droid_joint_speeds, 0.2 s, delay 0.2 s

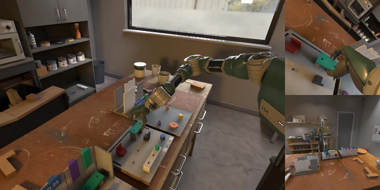R joints 63 58 -83 110 32 -77 91, 543 -243 88, 1 0 -100, 87 -49 1, 38, tips 15 19 124, 24 72 126, 6 72 125, -10 42 59, -21 41 54. Torso joints 798. Base. Camera 536 458 656, -2 -87 -49, -100 0 2

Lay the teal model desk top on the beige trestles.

[-0.03, -0.02, -0.02, -0.03, -0.04, 0.03, 0.00, 0.77, 0.001, -0.009, 0.004, -0.005, -0.005, -0.003, 0.000, 0.000, 0.000, 0.000, 0.004, -0.006, -0.001, 0.000, -0.005, 0.000, 0.000, 0.000, 0.00]
